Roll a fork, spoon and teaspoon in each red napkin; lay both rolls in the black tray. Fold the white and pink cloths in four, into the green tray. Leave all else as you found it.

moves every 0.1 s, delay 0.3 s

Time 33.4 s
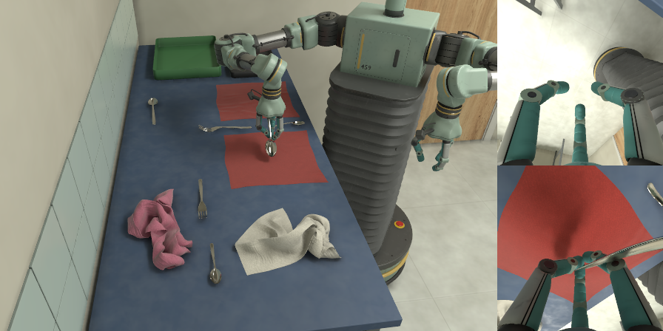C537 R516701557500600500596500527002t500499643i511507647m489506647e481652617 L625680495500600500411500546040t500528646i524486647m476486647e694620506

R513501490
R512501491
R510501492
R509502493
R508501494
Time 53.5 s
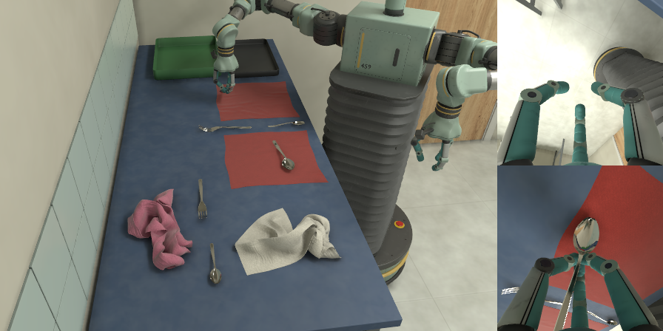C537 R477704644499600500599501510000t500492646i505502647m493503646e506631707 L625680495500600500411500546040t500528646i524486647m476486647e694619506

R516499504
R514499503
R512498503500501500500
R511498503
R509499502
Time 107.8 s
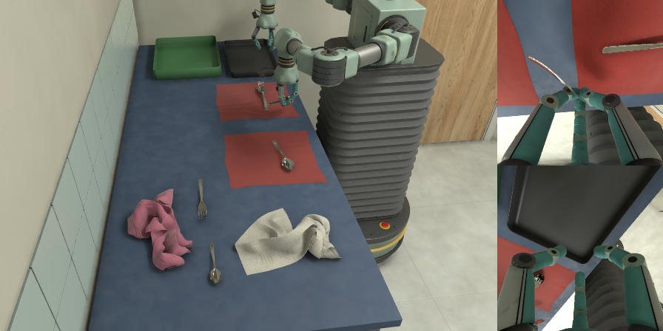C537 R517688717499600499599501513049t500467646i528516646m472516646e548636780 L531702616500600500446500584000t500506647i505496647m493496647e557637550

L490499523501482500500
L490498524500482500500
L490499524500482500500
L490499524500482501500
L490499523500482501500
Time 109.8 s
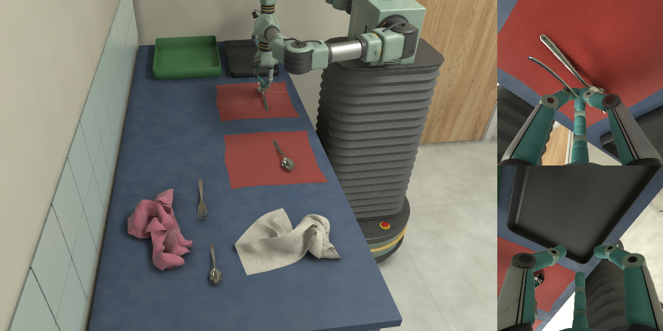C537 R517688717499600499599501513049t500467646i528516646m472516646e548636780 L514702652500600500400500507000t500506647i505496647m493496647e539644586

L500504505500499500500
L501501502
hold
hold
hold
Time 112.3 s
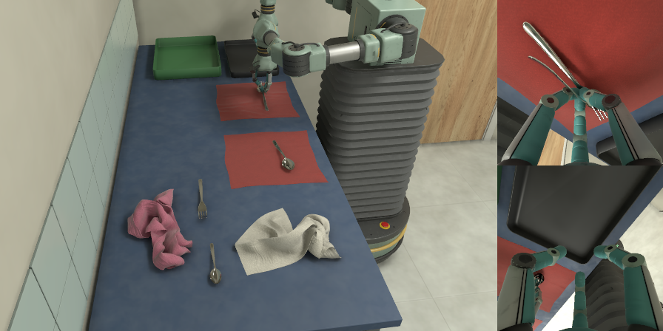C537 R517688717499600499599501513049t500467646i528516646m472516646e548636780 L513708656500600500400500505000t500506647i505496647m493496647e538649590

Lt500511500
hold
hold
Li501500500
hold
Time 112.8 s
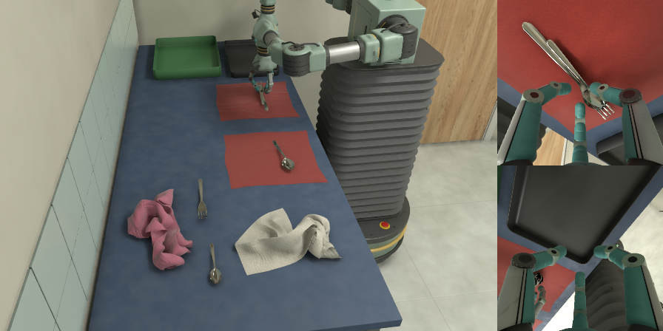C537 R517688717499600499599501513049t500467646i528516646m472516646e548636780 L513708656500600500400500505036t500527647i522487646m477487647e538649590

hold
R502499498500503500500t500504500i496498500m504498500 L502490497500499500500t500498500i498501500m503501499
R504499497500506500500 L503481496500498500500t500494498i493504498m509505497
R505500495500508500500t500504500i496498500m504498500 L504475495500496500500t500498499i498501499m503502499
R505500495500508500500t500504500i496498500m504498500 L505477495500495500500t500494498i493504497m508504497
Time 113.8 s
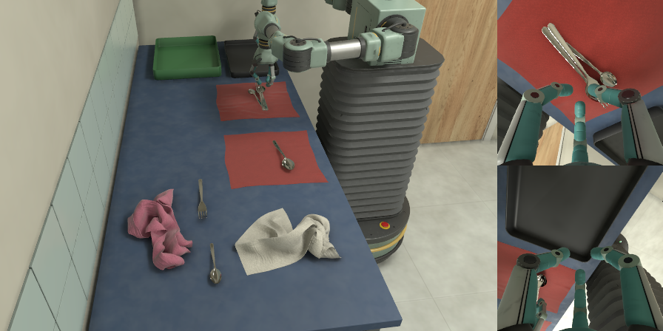C537 R518688716500600499600500502037t500474646i523513646m477513646e547637780 L514700654500600500400500499025t500522645i518490644m483490644e538643588

R506501494500512500500t500502500i497498499m503498499 L510499490500486500500
R507501493500513500500t500498502i503502502m496502502 L510499490500485500500
R507501493500514500500t500498500i503502501 L510499489501485500500e504510489
R507501492500515500500m497502501 L510499488500484500500e504511490
R507501491500515500500t500499500 L511499487500482500500e505511488
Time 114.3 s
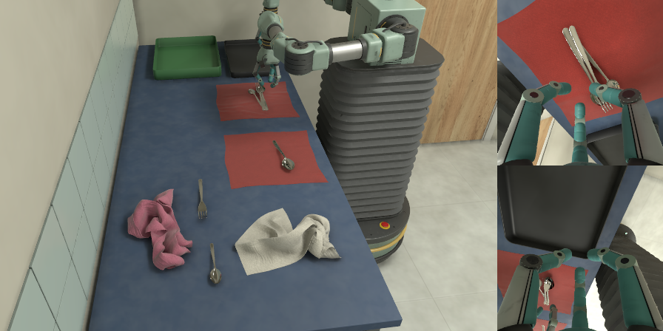C537 R520689713500600499599500484028t500477646i519511646m481511646e546639779 L517699650500600500402500479033t500525646i521488646m479488646e540644584

R507501489500516500500 L512499487500481500500e505508488
R508503487500517500500 L512499487500481500500
R508503485500517500500 L512499487500481500500
R509504484500518500500 L512499486500480500500
R508504483500518500500 L513499486500479500500
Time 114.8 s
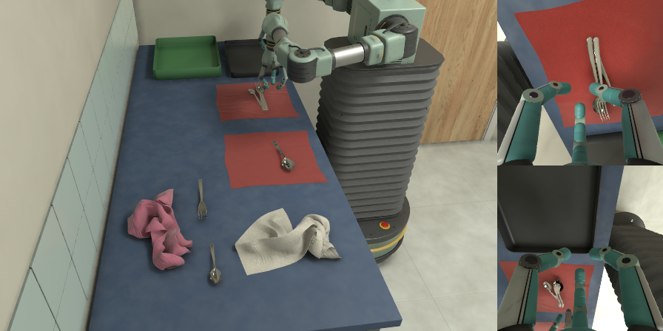C537 R523690710500600499592500461034t500475646i522512646m478512647e544641777 L522699645499600500411500454033t500525646i521488646m479487646e542648578

R509504483500518500500 L513498486500479500500
R508503483500518500500 L513499486500479500500
R508503483500518500500 L513499486500480500500
R509504483500518500500 L512499486500480500500
R508504483500517500500 L512499486500481500500
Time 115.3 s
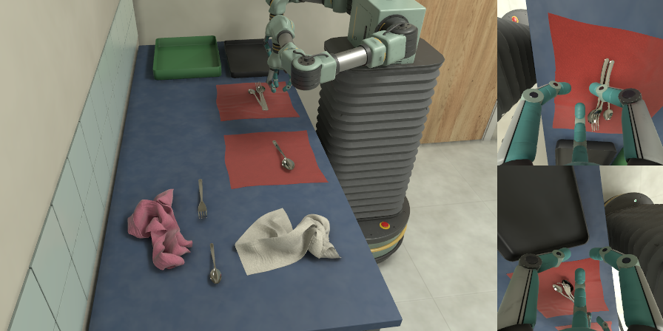C537 R526693703500600499577500437034t500475647i522513646m478512646e540645771 L527699639499600500431499428033t500525646i521488646m479487646e544651572

R508503484500517500500 L512499487500481500500
R508503485500516500500 L512499488501482500500
R508503486500515500500 L511499488500482500500e507501487
R507503487500514500500 L510499489500483500500
R506503487500514500500 L510499489500484499500
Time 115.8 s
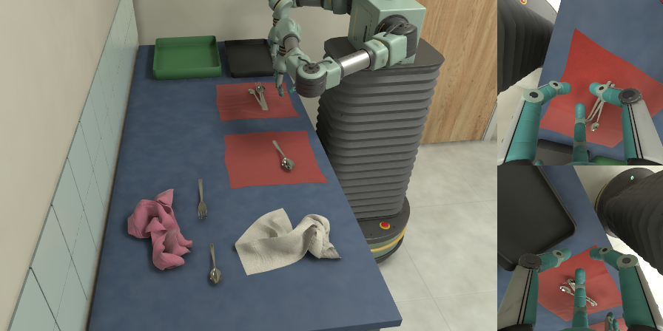C537 R529695695499600500556500417034t500475647i522513646m478512646e535650764 L532699633499600500457499410033t500525646i521488646m479487646e548655567

R506502488500513500500 L509499490500485499500
R506503489500512500500 L509499491500486500500
R506504489500511500500 L508499492500487500500e506502490
R506508489500510500500 L508502492500489500500e506499490
R506513489500509500500 L509506493500489500500e506502492
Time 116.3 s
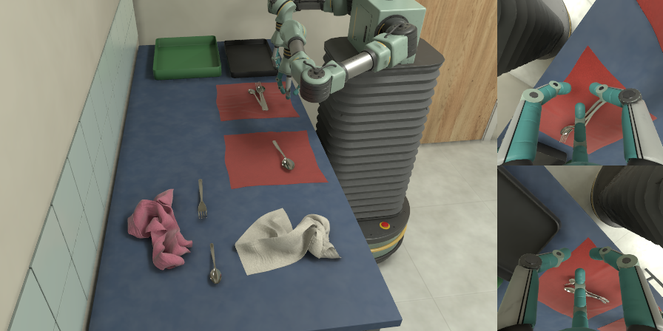C537 R532697689499600500536500407034t500475647i522513646m478512646e532654757 L537699628500600500483500402033t500525646i521488646m479487646e551656562

R505517490499508500500 L509512493500490500500
R505519490499507500500 L509517494500490500500
R505519490500506500500 L509520494500491500500
R505518490500506500500 L509520494500491500500
R504512493 L507513496
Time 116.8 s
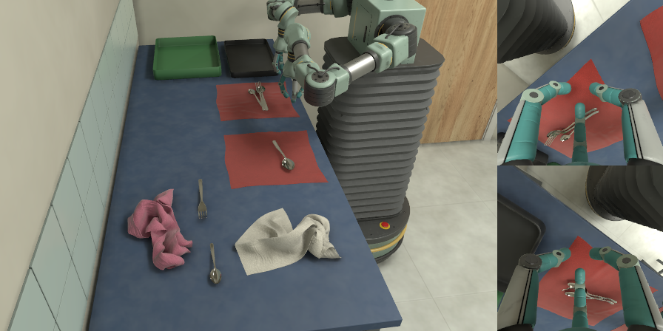C537 R534702684500600500520500402034t500475647i522513646m478512646e531659752 L540701624500600500502500400033t500525646i521488646m479487646e554658558

hold
L501500500
hold
hold
R501499500
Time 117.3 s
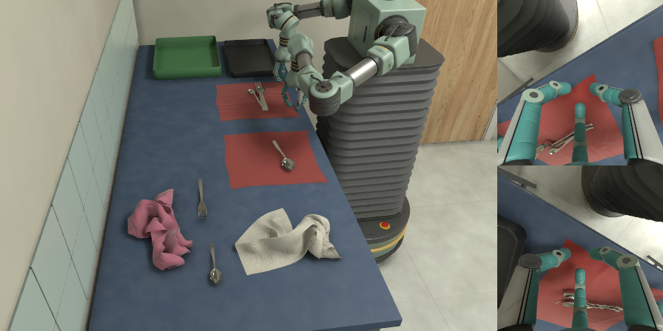C537 R536709681500600499513499401034t500475647i522513646m478512646e531665749 L543709622500600500513500401033t500525646i521488646m479487646e557664555

hold
L501499501
R501499501
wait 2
R501499500
hold
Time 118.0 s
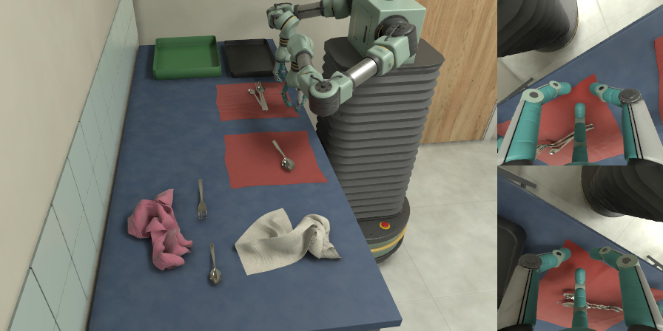C537 R536709681500600499513499401034t500475647i522513646m478512646e532665749 L543709622500600500512500401033t500525646i521488646m479487646e557664556

R501500500
R500503500 L501503500
R500507500e501501501 L501507500
R500509500e501500501 L501510500
R500509500e501500501 L501509500
R501507500e501501501 L501507500
R501505500 L501505500
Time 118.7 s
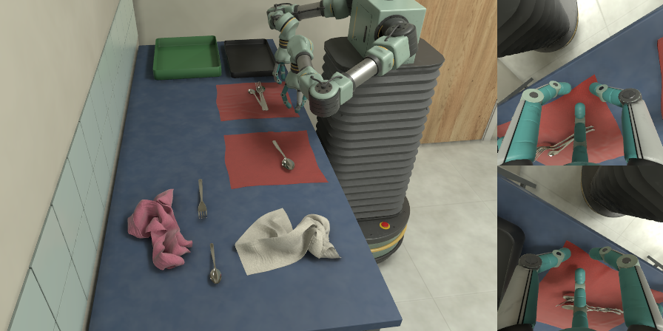C537 R535711681500600499513499401034t500475647i522513646m478512646e532666749 L543711622500600500512500401033t500525646i521488646m479487646e558665556

R501503500 L501504500
R501502500
R501502500 L501501500
hold
hold
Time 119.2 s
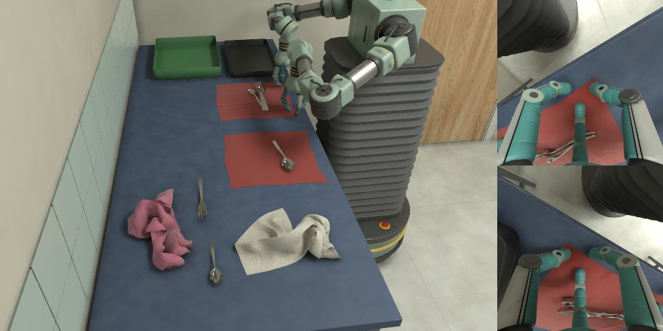C537 R535714681500600499513499401034t500475646i522513646m479512646e532666750 L543714622500600500512500401033t500525646i521488646m479487646e558667556

R500501499t500504500i496498500m504498500 L500500501t500496500i496502500m503502500
L499500501
R499501498t500504500i496498500m504498500 L499500502m503502500
R500501498t500504500i496498500m504498500 L499500502t500496500i496502500m503502500
R500501498i496498500m504498500 L499500502m503502501
R500501498t500503500i496498500m503498500 L499500502t500497501i496502501m503502501
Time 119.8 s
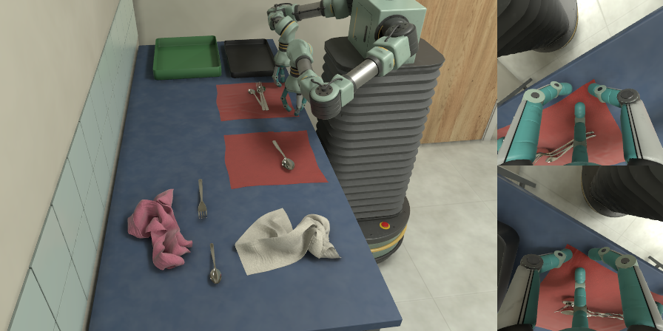C537 R535714681499600499513500401028t500478646i519511646m481511646e532666750 L543714623500600500512500401028t500522646i519489646m481488646e558667556

R499501498t500503501i496498500m503498500 L499500502t500497500i496502500m503502500
R499501498t500503501i496498501m503498501 L499501502t500496500i496502500m504502500
R499501498t500503501m503498501 L499501502t500496500i495503500m504502500
R499501498t500504500i496498500m504498500 L499500502t500496500m504502500
R499501498t500504500i495497500m505498500 L499500502t500496500i496502500m504502500
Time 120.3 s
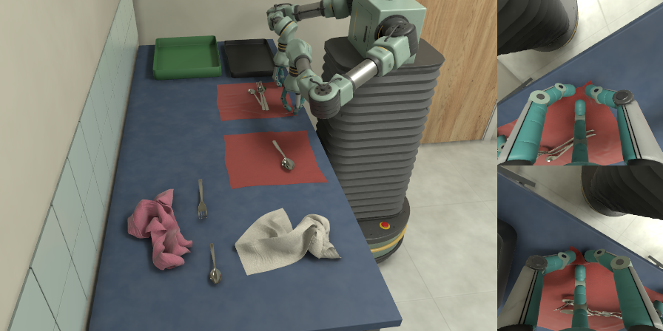C537 R534714680499600499513499401016t500484646i514508646m486508646e532666749 L542714623500600500512500401018t500517646i514492647m485491647e558667556

R500501498t500504500i495497500m504498500 L498501502t500496500i495502500m504503500
Rt500504500i495498500m504498500 Lt500496500i495502500m504502500
R501501499t500504500i495498500m504497500 Lt500496500i496502500m504502500
Rt500505500i494497500m505497500 Lt500496500i495502500m504502500
Rt500501499i498499499m504498499 Lt500495500i499500500m505503500
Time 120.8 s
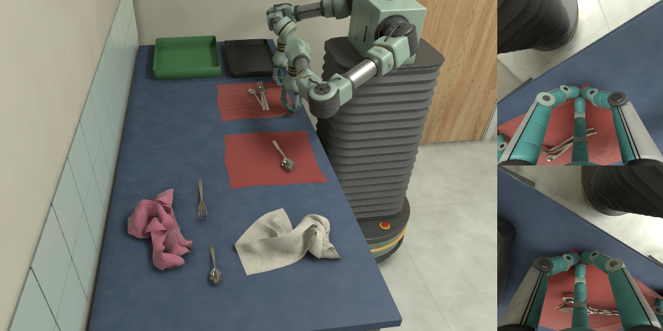C537 R533714679500600499513499401003t500490646i508504647m491505647e531666748 L540714624500600500512500401004t500510646i508496647m491494646e557667557

Rt500512494i484492490m515492491 Lt500500499i499500499m506503499
Rt500523487i472485479m527485480 L501502500t500497498i496502498m503502498
Rt500529480i465481468m534481469 Lt500488493i483509490m514509490
Lt500478488i472515479m525515480
Rt500528481 L501501499500499500500t500473482i465519469m532518471
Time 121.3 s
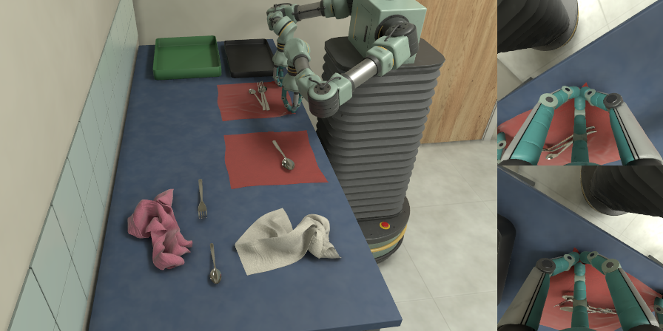C537 R533714678499600499513499401001t500491647i507503648m492504648e531666748 L540714624500600500512500401001t500508648i508496648m493496648e557667557

Ri466481469m533481470 L501501499
Li467519470
hold
hold
R501500500 L500499500
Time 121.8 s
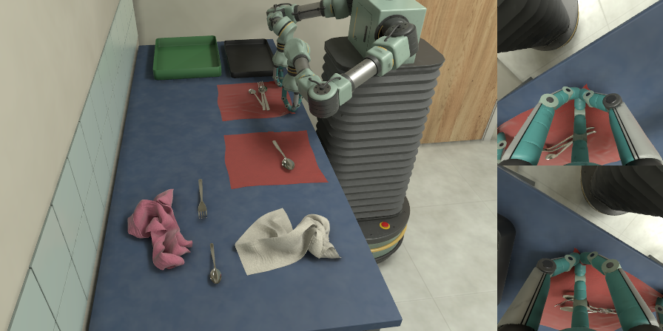C537 R533714678499600499513499401000t500492647i507503648m493504647e531666748 L540714624500600500513500401000t500504645i506496647m495496647e557667557

R500497500 L499496500
R499493500 L498493500
R498490499 L497489500
R497488499 L497487499
R497487499 L497487499
R497488500 L498489499
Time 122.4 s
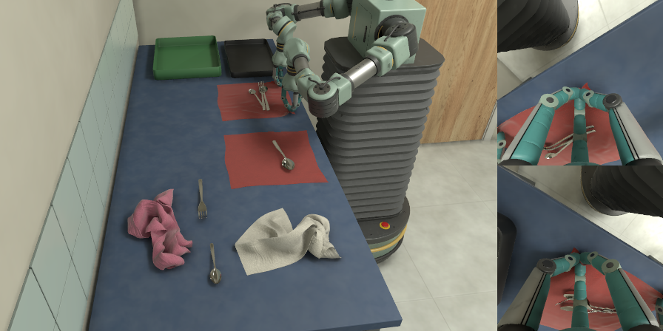C537 R533713679500600499513499401000t500492647i507503648m493504647e531665748 L540713624500600500513500401000t500504645i506496647m495496647e557666557

R498491500 L498491500
hold
R500497500
hold
hold
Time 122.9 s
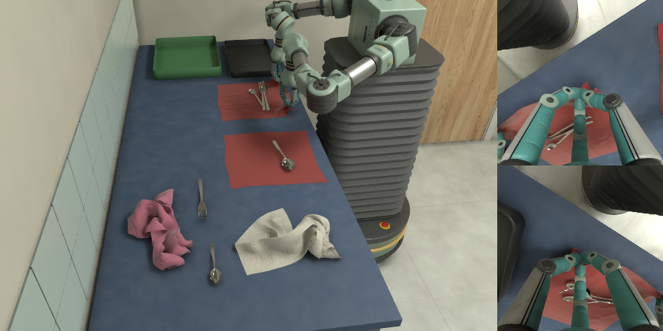C537 R531708678500600499513499401000t500492647i507503648m493504647e530662747 L538708624500600500513500401000t500504645i506496647m495496647e556663557

hold
R498496501 L498496498
R495492503 L495492496
R491489504 L492488494
R489487505 L490487493
R486486505 L487486492
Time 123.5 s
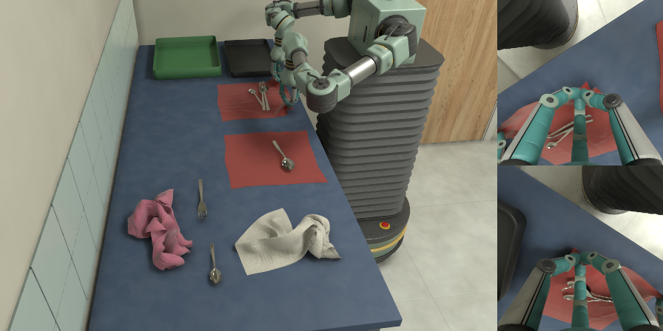C537 R531708678500600499513499401000t500492647i507503648m493504647e530661747 L538708624500600500513500401000t500504645i506496647m495496647e555662557

R483486505 L485486491
R480487504 L482487491
R479489504 L481489491
R479491503 L481491492
R481492503 L483492492
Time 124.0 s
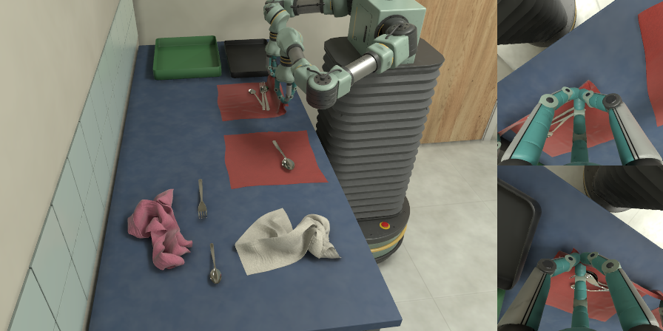C537 R525702680500600499513499401000t500493647i507504648m493505647e529657749 L532702621500600501513501401000t500504645i506495647m495495647e555658556

R484493501 L485493496
R488494500 L488495497
R494496500 L493496498
hold
hold
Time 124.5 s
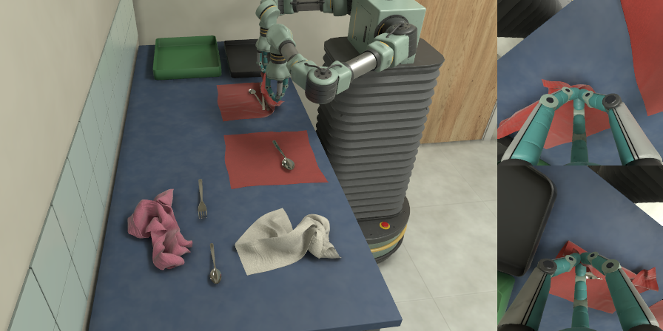C537 R515698681500600499513499401000t500493647i507504648m493505647e528652749 L523698617500600500513500401000t500503645i506496647m495495647e554653556

Lt500480485i470518473m528518474
R501499500 Lt500486491i477514482m521514483
Lt500492495i484509489m514509490
Lt500499498i493504495m505504496
L502499501t500500499i495502497m503502498
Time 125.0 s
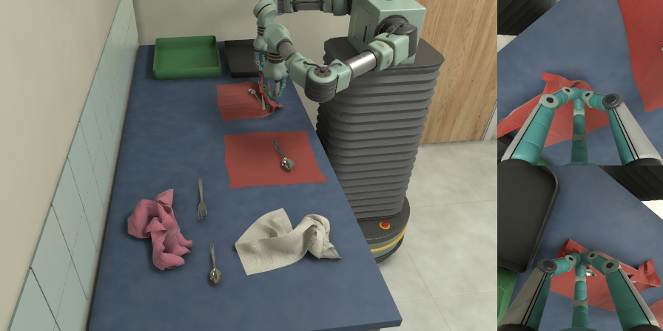C537 R513698681500600499513499401000t500493647i507504648m493505647e528651749 L521698617500600500513500401000t500504645i506496647m495495647e554652556

L502500503500502500500t500506500i501498499m498498499
L503501505500504500500t500516501i512492500m487492500
L504502506500506500500t500523501i519488500m481488500
L504502506500507500500
L505502507500508500500t500509500m490495500
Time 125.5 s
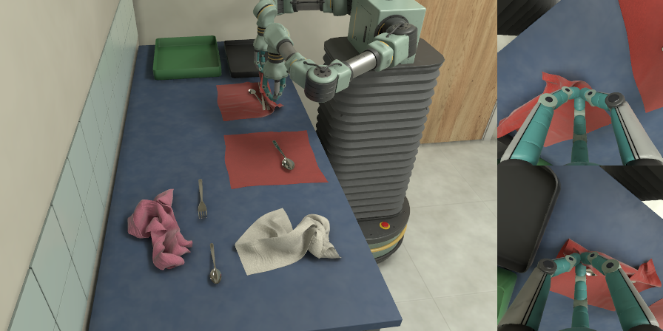C537 R513698681500600499513499401000t500493647i507504648m493505647e528651749 L521698617500600500513500401000t500508645i507496647m493495647e554652556

L505503509500508500500i504498500
L506504510500509500500
L506504511500510500500t500499500
L506504512500511500500
L506504512500512500500i500501500m500501500
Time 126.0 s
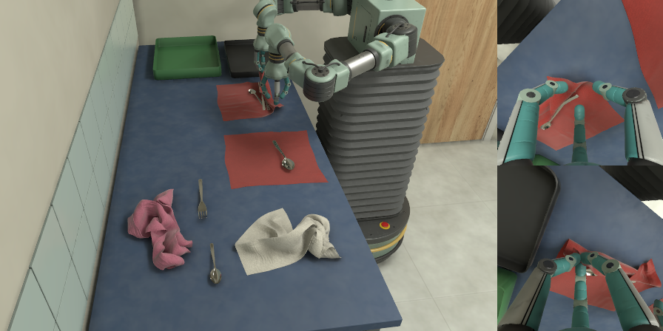C537 R513698681500600499513499401000t500493647i507504648m493505647e528651749 L523699620500600500502500400044t500530646i525484647m475484647e553653558

L507505512500512500500m501501500
L507505512500512500500
L507505512500511500500
L506506512500510501500
L505510511500507501500
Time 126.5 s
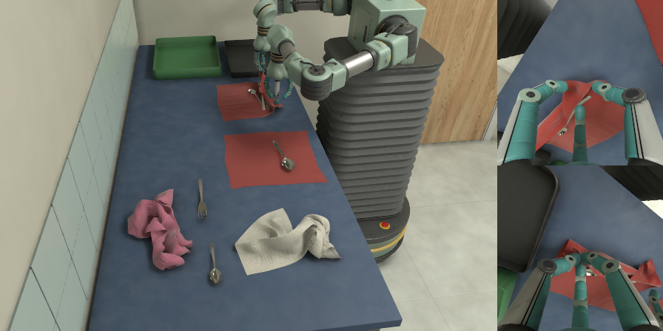C537 R513698681500600499513499401000t500493647i507504648m493505647e528651749 L525702626500600500484500401043t500529646i526485647m474485647e551654561

L505515510500504500500
L504517507500502500500
L503518504
L501517502
L501515501
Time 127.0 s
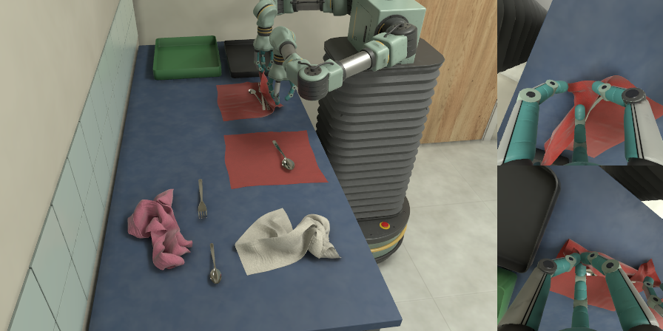C537 R513698681500600499513499401000t500493647i507504648m493505647e528651749 L527707631500600500470500405043t500529646i526485647m475485647e549656565

L501509500
L501503500
Li499500500
hold
hold
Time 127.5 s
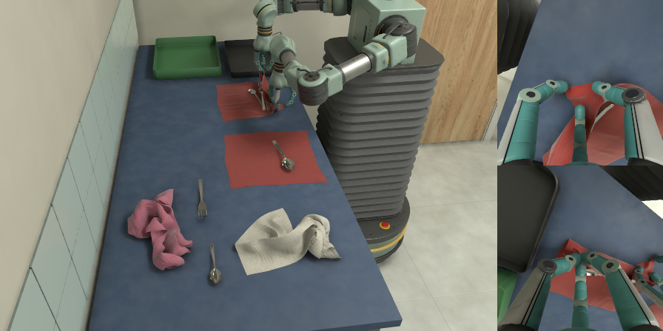C537 R513698681500600499513499401000t500493647i507504648m493505647e528651749 L528714632500600500470500405042t500529646i526485647m475485647e550661566

hold
Lt500496500i495503500m504502500
hold
Lt500495500i495503500m504502500
Lt500496500i495503500m504503500
Lt500496500i495503500m504502500
Lt500496500i495503500m504502500
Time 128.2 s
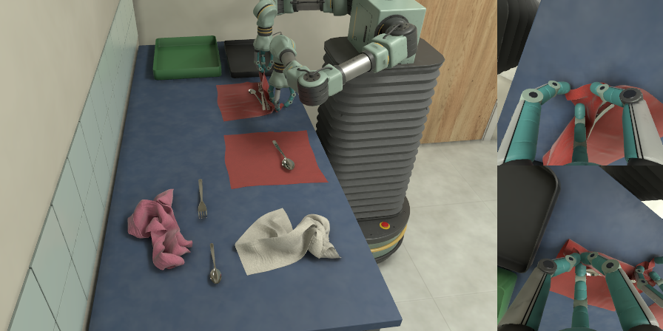C537 R513698681500600499513499401000t500493647i507504648m493505647e528651749 L528714632500600500470500405034t500525646i522488647m479487646e550661566

Lt500496500i495503500m504502500
Lt500496500i495503500m504502500
Lt500496500i495502500m503502500
Lt500496500i496502500m503502500
Lt500496500i496503500m503502500
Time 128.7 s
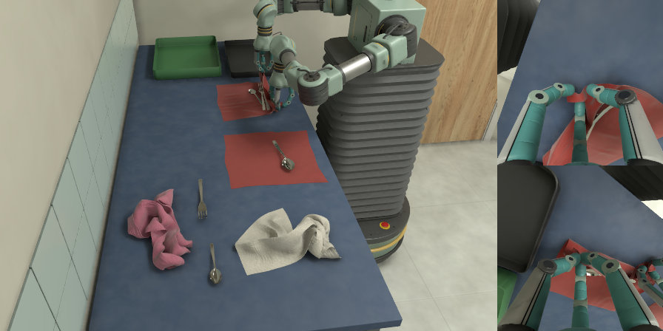C537 R513698681500600499513499401000t500493647i507504648m493505647e528651749 L528714632500600500470500405021t500519646i515491647m484490646e550661566

Lt500496500i496503500m503502500
Lt500496500i496503500m503502500
Lt500496500i496502500m503502500
Lt500496500i496502500m503502500
Lt500496500i495502500m503502500
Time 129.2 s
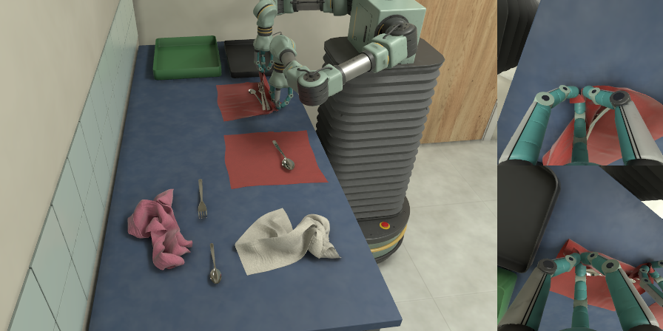C537 R513698681500600499513499401000t500493647i507504648m493505647e528651749 L528714632500600500470500405008t500513646i509495647m489493646e550661566

Lt500495500i495503500m504502500
Lt500499500i499501499m505503500
Lm506503499
Lt500497498i496502498m503502498
Lt500484492i479511487m518510488
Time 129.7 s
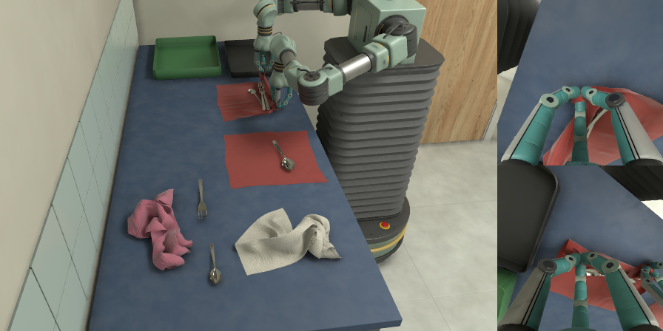C537 R513698681500600499513499401000t500493647i507504648m493505647e528651749 L528714632499600500470500405004t500510648i507496648m490495648e550661566

Lt500472482i465519471m531518473
Lt500464473i458523455m539522458
hold
Lt500466473
hold
Li459523456
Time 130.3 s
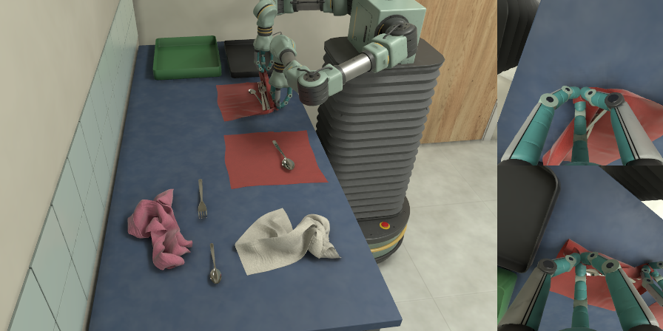C537 R513698681500600499513499401000t500493647i507504648m493505647e528651749 L528714632499600500470500405000t500508647i507497647m492496647e550661566

hold
Lt500467474
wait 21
Lm538522460
hold
hold
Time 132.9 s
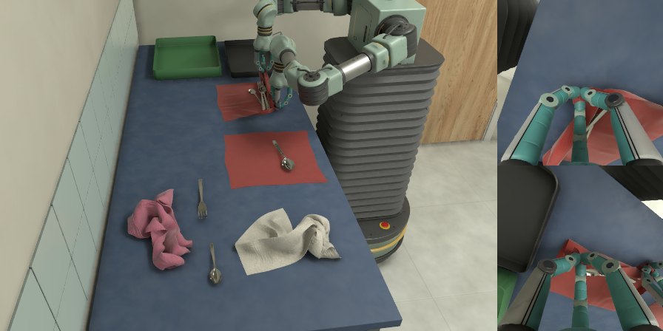C537 R513698681500600499513499401000t500493647i507504648m493505647e528651749 L528714632499600500470500405000t500508646i507497647m493496646e550661566

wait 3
L501497498500501500500
L501494497500502500500
L500490495500503500500
L499488495500503500500
L499486494500504500500
L499486494500505500500
L497486493500506500500
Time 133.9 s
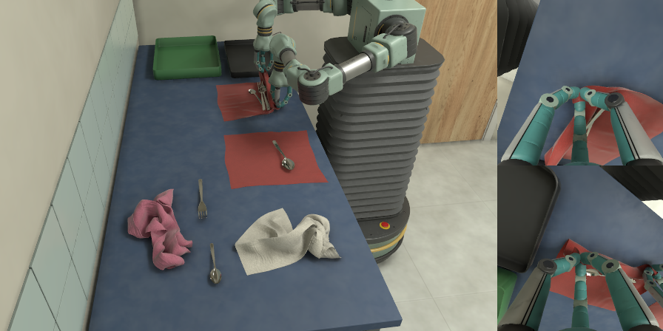C537 R513698681500600499513499401000t500493647i507504648m493505647e528651749 L528712631500600500467500406000t500507646i507497647m493496646e550660565

L496486492500506500500
L495488491500507500500
L494489490500507500500
L494490490500507500500
L494491490500507500500
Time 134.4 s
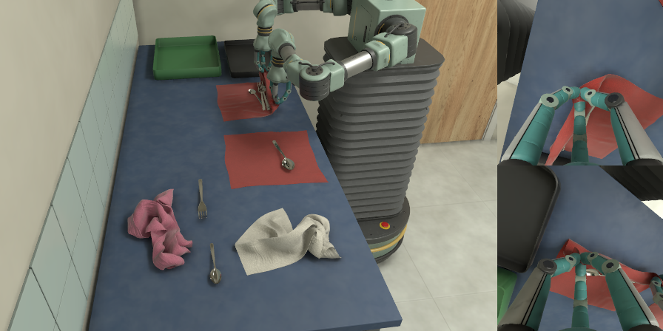C537 R513698681500600499513499401000t500493647i507504648m493505647e528651749 L526706628500600500459500409000t500507646i507497647m493495646e550655563

L494491491500508500500
L494492492500508500500
L495492492499507500500
L495493492499505500500
L496494492500505500500
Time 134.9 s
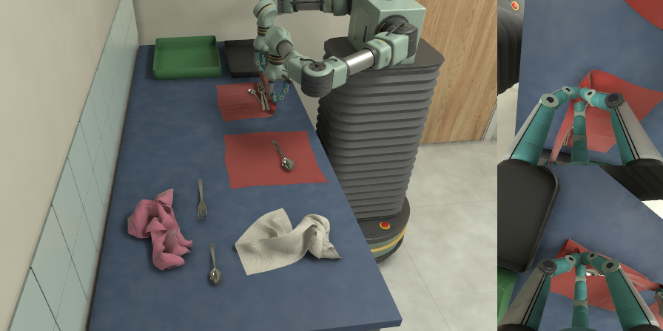C537 R513698681500600499513499401000t500493647i507504648m493505647e528651749 L523702624500600501448500414000t500507646i507496647m493495646e551650560

L497495493500504500500
L497495493500504500500
L498496494499503500500
L499497495
hold
